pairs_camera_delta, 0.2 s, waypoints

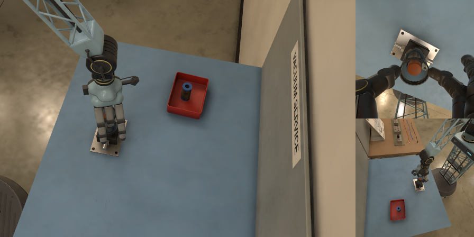R -228 -21 1304, -10 53 84, 27 83 -50, 51, tips 0 -39 175, 30 95 176, 0 35 177, -30 94 176. Camera 2078, 10 -54 -84

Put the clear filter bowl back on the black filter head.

position x=-1 y=+0 z=+0 rotation rx=-2.7 ry=+14.0 rz=+22.4 grip=-15 thumb thumb_x=+0 thumb_y=+24 thumb_z=-7 index index_x=+0 index_y=+0 index_z=-1 middle middle_x=+0 middle_y=-37 middle_z=-13
